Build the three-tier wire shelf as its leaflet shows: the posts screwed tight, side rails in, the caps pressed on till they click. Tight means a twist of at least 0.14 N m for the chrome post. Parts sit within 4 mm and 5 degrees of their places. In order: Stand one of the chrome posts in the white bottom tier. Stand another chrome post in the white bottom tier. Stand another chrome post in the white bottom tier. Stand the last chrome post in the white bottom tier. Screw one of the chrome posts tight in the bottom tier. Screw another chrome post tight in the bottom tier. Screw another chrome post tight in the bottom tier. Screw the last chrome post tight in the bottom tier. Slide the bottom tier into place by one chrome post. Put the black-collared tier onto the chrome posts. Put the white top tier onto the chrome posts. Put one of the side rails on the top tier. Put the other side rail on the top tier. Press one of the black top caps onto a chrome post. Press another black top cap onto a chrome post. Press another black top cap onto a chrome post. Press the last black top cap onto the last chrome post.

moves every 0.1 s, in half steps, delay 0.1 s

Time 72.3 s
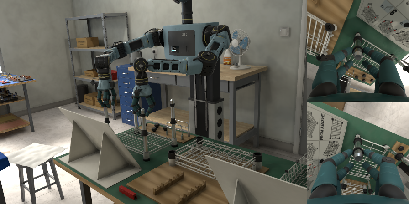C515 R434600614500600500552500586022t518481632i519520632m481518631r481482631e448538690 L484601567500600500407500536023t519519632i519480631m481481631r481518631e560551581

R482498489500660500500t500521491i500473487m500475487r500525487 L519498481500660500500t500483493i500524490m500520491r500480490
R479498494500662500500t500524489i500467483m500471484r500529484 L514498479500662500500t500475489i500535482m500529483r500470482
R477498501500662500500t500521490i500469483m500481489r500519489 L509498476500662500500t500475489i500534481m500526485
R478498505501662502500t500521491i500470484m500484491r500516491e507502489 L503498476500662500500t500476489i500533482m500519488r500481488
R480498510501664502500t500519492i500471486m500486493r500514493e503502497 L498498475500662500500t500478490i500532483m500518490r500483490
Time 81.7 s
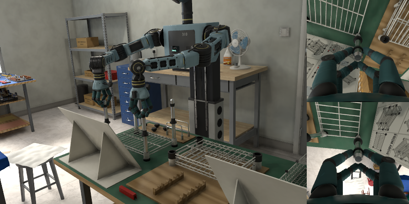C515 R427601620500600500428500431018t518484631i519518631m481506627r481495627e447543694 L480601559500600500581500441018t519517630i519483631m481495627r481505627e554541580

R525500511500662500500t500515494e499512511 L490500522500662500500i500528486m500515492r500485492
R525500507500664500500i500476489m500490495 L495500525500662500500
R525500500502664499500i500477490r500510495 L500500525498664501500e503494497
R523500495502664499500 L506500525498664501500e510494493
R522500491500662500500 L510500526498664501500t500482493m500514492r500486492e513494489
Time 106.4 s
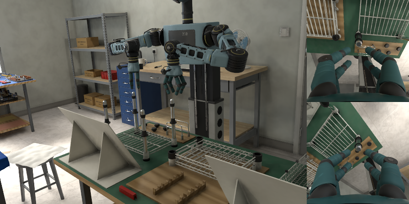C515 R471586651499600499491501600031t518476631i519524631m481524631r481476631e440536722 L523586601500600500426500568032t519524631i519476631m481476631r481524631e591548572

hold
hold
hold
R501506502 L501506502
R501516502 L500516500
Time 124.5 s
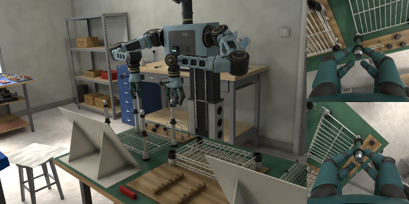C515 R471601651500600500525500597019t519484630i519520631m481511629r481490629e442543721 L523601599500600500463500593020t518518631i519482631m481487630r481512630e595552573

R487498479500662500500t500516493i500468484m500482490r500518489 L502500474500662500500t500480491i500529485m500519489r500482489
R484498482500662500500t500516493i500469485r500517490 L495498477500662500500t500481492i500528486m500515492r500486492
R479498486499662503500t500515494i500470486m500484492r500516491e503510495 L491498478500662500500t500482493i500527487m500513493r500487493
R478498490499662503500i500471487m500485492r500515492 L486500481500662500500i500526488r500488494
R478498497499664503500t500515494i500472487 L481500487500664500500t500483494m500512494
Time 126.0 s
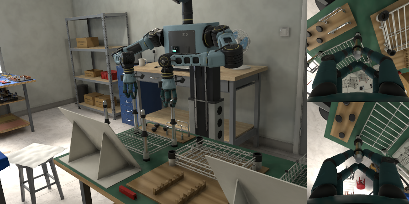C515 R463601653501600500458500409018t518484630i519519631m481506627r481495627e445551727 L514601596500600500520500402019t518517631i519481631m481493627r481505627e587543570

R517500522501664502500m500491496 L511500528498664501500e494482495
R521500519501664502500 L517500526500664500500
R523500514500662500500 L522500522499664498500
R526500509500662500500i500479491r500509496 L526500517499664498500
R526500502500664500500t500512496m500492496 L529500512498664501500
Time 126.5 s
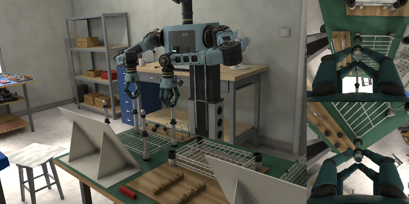C515 R467601655500600499400500498018t519484631i519519631m481506628r481495627e447555729 L516601601500600500421500439019t518517631i519482631m481493628r481505627e585540569

R524500497502664499500t500512496i500480492r500508496 L529500505498662501500t500488496i500520492m500506497r500494497
R520502496502634499500i500481492m500493496e515528483 L526502502500632500500i500519492
R512502498502584499500t500511496i500482493m500493497r500507497 L519500500500584500500r500495497
Rm500494497
R503500503501514502500i500483493r500506497
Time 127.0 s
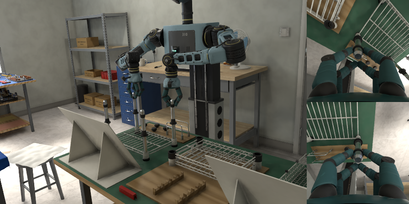C515 R470601654500600500436501576018t519484631i519518631m481506628r481494628e450561727 L520601601499600500403499524019t518518631i519482631m481493628r481505627e588538569

R504500505
hold
Lt500487495i500520492m500507497r500493497
R503498501500500500500 L503498501500500500500
hold
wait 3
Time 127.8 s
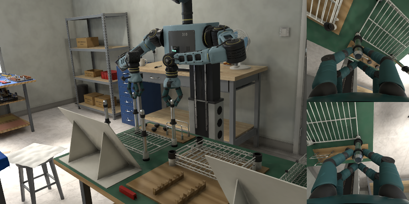C515 R471601654500600499438501579018t519484631i519518631m481506628r481494628e450562727 L520601601499600501404499527019t518518631i519483631m481493628r481505627e589537569

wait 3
R503500503500496500500t500510497i500484494m500495498 L503500501500496500500t500488496i500518493m500506497r500495497
R502500506500484500500t500504499i500493498m500498499r500502499 L501500502499484498500t500494499i500508498m500502499r500498499
R495500512502442499500t500499500i500501500m500502500r500498500 L494500502499442498500t500501500i500499500m500498500r500502500
R490500514503398501500t500497500i500503500m500504500r500496500 L488500502499396498500t500503500i500497500m500496500r500504500
R481500514501362502500t500496500i500504500m500505500r500495500 L480500498500362500500t500504499i500495499m500495500r500505500
R478500511500344500500t500497500i500504500m500505500r500495500 L479500494500346500500
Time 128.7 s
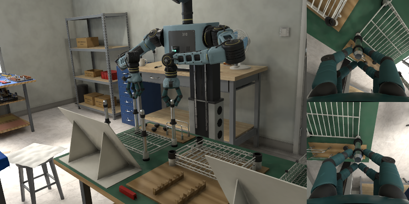C515 R470601655500600500422500562022t519481631i519520631m481508628r481493628e449560728 L519601602500600500400500504023t518520632i519481631m481491628r481507628e588538569

R475500506500340500500i500501500m500503500 L480500490500340500500t500502500i500499500
R475500502500338500500t500499500 L483500486500338500500t501500500m500494501r500507501e489512504
R477498495500338500500r500500501 L486500481500336500500t500499500m500493502r500508502
R480498490500338500500r500501500e485472492 L491498478500336500500m500493503r500509503
R483498485500338500500r500501500 L497498476500336500500t500499500m500494502
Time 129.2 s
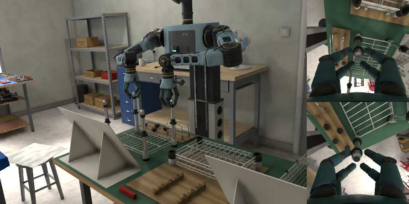C515 R465601656500600500408500461028t519478631i519522631m481513628r481488628e447554730 L515601599500600500449500414028t519523631i519479631m481485628r481514628e585542570

R487498479500336500500 L503498476500338500500r500504502
R493498477500336500500m500499500 L509500476500338500500i500499500m500497501r500503501
R498498475500336500500t500501500m500503501r500496501 L514500479500338500500
R503498476500338500500m500506502r500493502 L519500481500338500500e520506502
R509498476500338500500m500507503r500492502 L520498485500338500500
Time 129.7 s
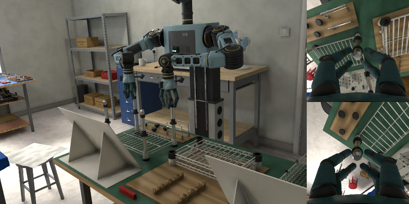C515 R462601652500600500495500400028t519478631i519522631m481513628r481488628e444550726 L515601594500600500555500416027t519522631i519478631m481479631r481521631e588544570

R514498479500338500500m500507502r500493502 L524498490500338500500
R517498482498338501500r500495501 L526498496500336500500
R523498486498338501500m500503501e493484479 L528500502500338500500
R525498492498338501500e493480479 L528500508500338500500
R527498498501336502500 L525500513500338500500
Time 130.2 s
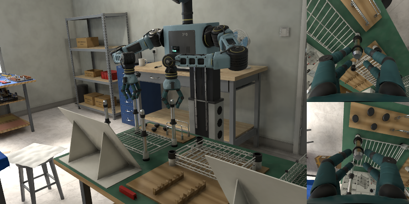C515 R465601648500600500587500451027t519479631i519522631m481521631r481480631e443548721 L519601592500600500599500512028t519522631i519478631m481478631r481522631e593546571

R527498504501336502500 L521498519500336500500
R526498509500336500500t499499500 L517498522500336500500
R523500514500338500500 L512500524500336500500e504518507
R521500519500338500500 L507498527500338500500e498518507
R517500522500338500500 L502500527500338500500e492520509
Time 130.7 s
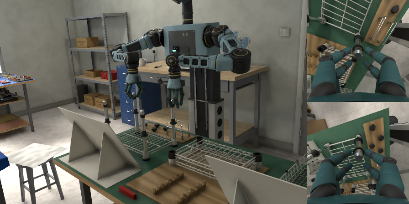C515 R469601648500600500588500547027t519478631i519522631m481521631r481479631e442545719 L523601595500600500543500590028t519522631i519478631m481478631r481522631e596550572

R512498525500338500500 L496498527500338500500e487526511
R508498525500346500500 L491500526500346500500e483530512
R502498520500386500500 L493500517500386500500e486522509
hold
L499498504
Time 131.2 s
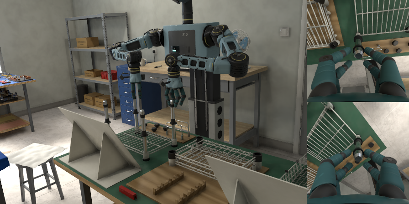C515 R472601652500600500492500600028t518478631i519522631m481521631r481479631e441542722 L522601600500600500435500576028t519522631i519478631m481478631r481522631e594554574

L501498502500492500500
R503500501
hold
hold
R503498501500504500500t500511500i500489500m500495500r500510501 L503500501500504500500t500490500i500511500m500510500r500490500
R502498499500514500500 L504500501500516500500t500494498i500509497m500510497r500491497
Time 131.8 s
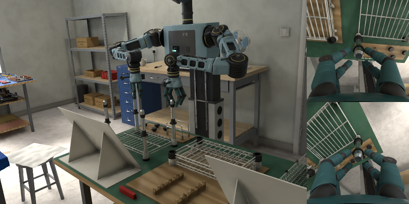C515 R472601653500600500481500598028t518478631i519522631m481521631r481479631e441541723 L522601600500600500426500567028t519522631i519478631m481478631r481522631e593555575

R502498493500554500500t500506500i500494500m500495500r500505500 L506500494500554500500t500486494i500521491m500522491r500478491
R501500485500598500500t500500499i500500499m500495500r500504500 L511500488500598500500t500478488i500531482m500530482r500471482
R498502480500632500500m500495500 L511500482500632500500t500476488i500534480m500528482r500472482
R493502479500648500500t501508497i500488496m500494498r500507497 L510498478501648502500t500475488i500535480m500523486r500477486
R490500480500654500500t501517494i500473489m500482491r500520490 L505498475501654502500i500535479m500522486
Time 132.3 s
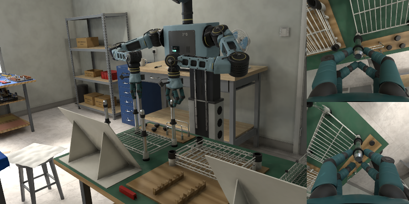C515 R472601651500600500522500598022t518482632i519521632m481515631r481487631e442543721 L523601599500600500460500592019t519518630i519483630m481495626r481505625e595553574

R486500483500656500500t500525489i500462480m500472483r500530481 L501498477501656502500e505474490
R483500486500656500500t500526487i500460476m500472482r500528481 L493498479498658501500r500478486e496474489
R480500490500650500500t500524488i500461478m500477485r500523485 L491498480498650501500
R485500492498610501500t500522489i500463480m500478487r500521486e501502497 L492498488500610500500
R492500496499564503500t500522490i500464481m500479488r500520487e501500496
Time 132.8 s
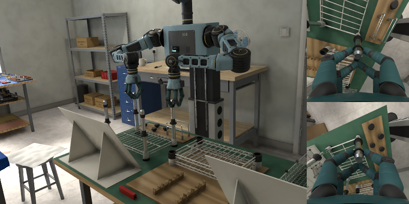C515 R468601648500600500596500530017t519485631i519519632m481507628r481497627e443547720 L522601594500600500560501580018t519517630i519483630m481495626r481505626e596548572

R499498496t499521490m500480488 L499498498
Rr500519488 L502498499500508500500
hold
hold
hold
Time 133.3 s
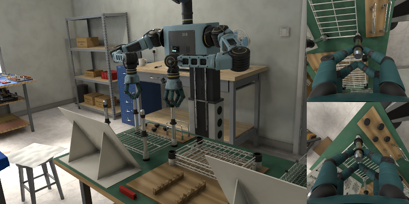C515 R467601648500600500600500501018t518485631i519519632m481507628r481497627e443547720 L521601593500600500579500561018t519517630i519483630m481495626r481505626e595547571

R500500494499512498500 L502498499502514499500
R499500492497528499500 L499498498502530499500
R498500492497540499500 L497498497502542499500
R496500493498544501500 L495498497500546500500
R494500495498546501500 L495498497501546502500
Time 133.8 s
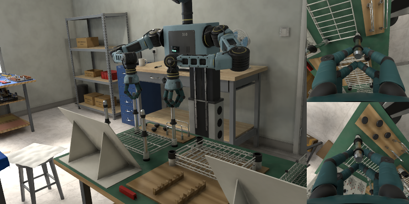C515 R466601647501600500600499490018t518484631i519519632m481507628r481497627e443547720 L521601593500600500586500551018t519517630i519483630m481495626r481505626e595547571

R494500495500546500500 L495498497501548502500
R495500497500546500500 L494498500502548499500
R496500499500546500500 L494498500502548499500
R496500499498548501500 L494498500500548500500
R496500501498548501500 L494498502500548500500
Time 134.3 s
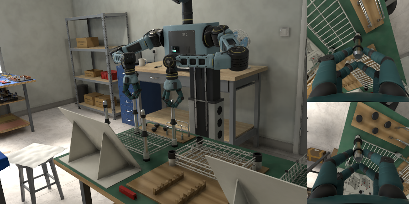C515 R465601647501600500590499457018t518484631i519518632m481507628r481497627e443548720 L519602592500600500598500519018t519517630i519483630m481495626r481505626e593547571

R496500501498548501500 L494498502500548500500
R494500502498546501500i501465480m500479487r500520487 L494498502502548499500
R494500502500546500500 L494498502502548499500
R494500502500546500500 L495498504500546500500
R496500501500538500500 L495498504500538500500
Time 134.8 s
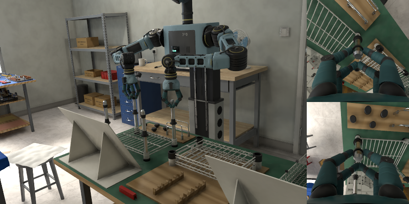C515 R464601648501600500572499431018t518484631i519518632m481507628r481497627e444549722 L518602592500600500599500487018t519517630i519483630m481495626r481505626e592546571

R498500501499528503500t500523490i501464480 L497496503500528500500
R498500501499520503500 L499496503500522500500t500476489i501536478
R498500501499518503500 L499498503500518500500
R498500501498516501500 L499498503500518500500
R498500501498516501500i501465480 L499498503502516499500
